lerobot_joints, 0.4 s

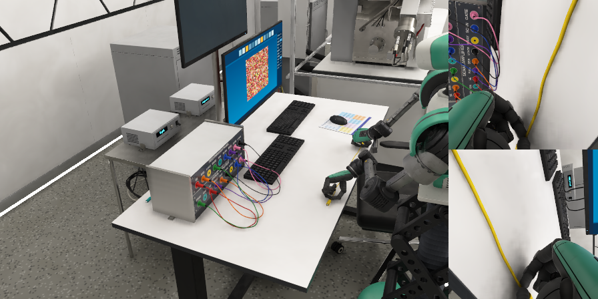R joints 22 88 -71 108 -5 -50 72, 340 -539 2, -3 -60 -80, 100 -5 0, 0, tips 17 39 108, 19 53 109, 6 43 74, -10 40 66, -21 39 59. L joints 35 -6 -83 74 -17 -108 53, 375 -35 3, 5 68 -73, -100 7 0, 0, tips 18 -39 107, 19 -52 108, 6 -43 74, -10 -40 66, -21 -39 59. Torso joints 346. Base. Camera 105 1388 1031, 41 -78 -48, -90 -43 -6
{"right_j1.pos": 21.5, "right_j2.pos": 87.8, "right_j3.pos": -71.1, "right_j4.pos": 107.7, "right_j5.pos": -4.9, "right_j6.pos": -50.5, "right_j7.pos": 72.4, "right_grip.pos": 0, "right_thumb_x.pos": 17.0, "right_thumb_y.pos": 39.1, "right_thumb_z.pos": 107.8, "right_index_x.pos": 18.9, "right_index_y.pos": 52.7, "right_index_z.pos": 108.7, "right_middle_x.pos": 6.5, "right_middle_y.pos": 43.5, "right_middle_z.pos": 73.9, "right_ring_x.pos": -10.0, "right_ring_y.pos": 39.9, "right_ring_z.pos": 66.1, "right_little_x.pos": -21.1, "right_little_y.pos": 39.4, "right_little_z.pos": 59.1, "left_j1.pos": 35.4, "left_j2.pos": -5.5, "left_j3.pos": -83.1, "left_j4.pos": 73.6, "left_j5.pos": -17.4, "left_j6.pos": -108.0, "left_j7.pos": 53.4, "left_grip.pos": 0, "left_thumb_x.pos": 17.7, "left_thumb_y.pos": -39.3, "left_thumb_z.pos": 107.0, "left_index_x.pos": 19.1, "left_index_y.pos": -52.3, "left_index_z.pos": 108.3, "left_middle_x.pos": 6.4, "left_middle_y.pos": -43.2, "left_middle_z.pos": 74.4, "left_ring_x.pos": -9.6, "left_ring_y.pos": -40.0, "left_ring_z.pos": 65.7, "left_little_x.pos": -21.3, "left_little_y.pos": -38.7, "left_little_z.pos": 59.3, "t1.pos": 346.2, "forward.pos": 0.0, "left.pos": 0.0, "turn_left.pos": 0.0}

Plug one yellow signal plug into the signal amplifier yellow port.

{"right_j1.pos": 21.4, "right_j2.pos": 87.6, "right_j3.pos": -71.2, "right_j4.pos": 107.2, "right_j5.pos": -5.0, "right_j6.pos": -50.3, "right_j7.pos": 72.5, "right_grip.pos": 0, "right_thumb_x.pos": 19.1, "right_thumb_y.pos": 49.2, "right_thumb_z.pos": 101.5, "right_index_x.pos": 20.9, "right_index_y.pos": 43.8, "right_index_z.pos": 102.4, "right_middle_x.pos": 6.5, "right_middle_y.pos": 43.5, "right_middle_z.pos": 70.9, "right_ring_x.pos": -10.0, "right_ring_y.pos": 39.9, "right_ring_z.pos": 63.1, "right_little_x.pos": -21.1, "right_little_y.pos": 39.4, "right_little_z.pos": 56.1, "left_j1.pos": 35.3, "left_j2.pos": -5.6, "left_j3.pos": -83.2, "left_j4.pos": 73.2, "left_j5.pos": -17.4, "left_j6.pos": -107.9, "left_j7.pos": 53.4, "left_grip.pos": 0, "left_thumb_x.pos": 18.7, "left_thumb_y.pos": -48.1, "left_thumb_z.pos": 101.4, "left_index_x.pos": 21.1, "left_index_y.pos": -43.4, "left_index_z.pos": 102.8, "left_middle_x.pos": 6.4, "left_middle_y.pos": -43.2, "left_middle_z.pos": 71.4, "left_ring_x.pos": -9.6, "left_ring_y.pos": -40.0, "left_ring_z.pos": 62.7, "left_little_x.pos": -20.3, "left_little_y.pos": -38.7, "left_little_z.pos": 57.3, "t1.pos": 346.0, "forward.pos": -0.2, "left.pos": 0.0, "turn_left.pos": 0.0}
